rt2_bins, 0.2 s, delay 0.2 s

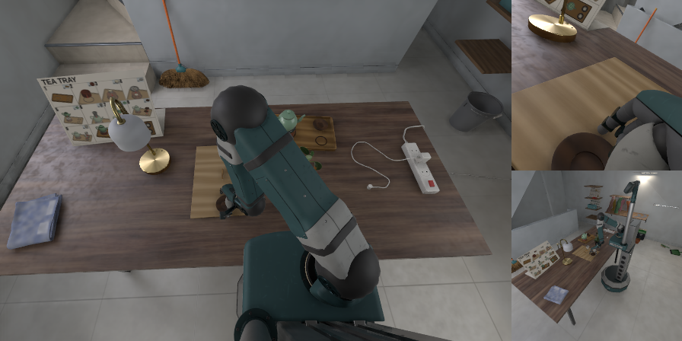R 331 297 27, -11 31 -94, 94 34 0, 62, tips 15 -5 124, 15 99 126, 6 44 74. Base. Head 0 60. Camera 7 174 848, 50 0 -87, 0 -100 0

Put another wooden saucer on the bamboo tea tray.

0 128 128 128 128 128 128 122 128 130 128 128 121 128 128 128 128 128 128 128 128 128
